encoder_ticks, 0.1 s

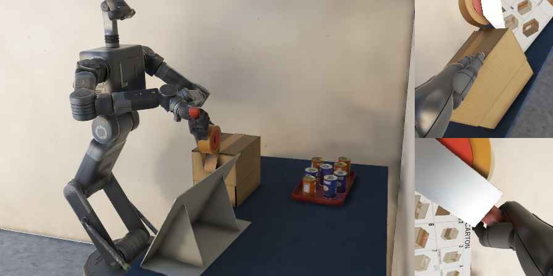R joints 70 58 -72 98 20 -64 12, 605 -403 1085, 37 -71 -61, 91 41 8, 0, tips 38 65 101, 21 41 66, 6 40 65, -10 35 62, -23 34 59. L joints 53 15 -73 103 20 -73 53, 453 -80 950, 14 -7 -99, -87 47 -16, 29, tips 55 -104 74, 27 -143 97, 1 -153 102, -17 -144 99, -40 -122 85. Torso joints 379. Base. Camera 1306 -1851 1592, -40 87 -30, 91 41 -4
2845,2702,1226,3164,2275,1321,2184,0,38,65,101,21,41,66,6,40,65,-10,35,62,-23,34,59,2654,2214,1213,3225,2273,1213,2648,29,55,-104,74,27,-143,97,1,-153,102,-17,-144,99,-40,-122,85,379,0,0,2048

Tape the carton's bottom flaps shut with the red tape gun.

2890,2724,1234,3162,2316,1306,2127,0,35,73,97,22,45,54,6,47,57,-10,41,50,-22,39,44,2660,2204,1211,3205,2309,1208,2630,14,55,-104,74,27,-143,97,12,-140,113,-18,-146,97,-40,-122,85,378,0,0,2048
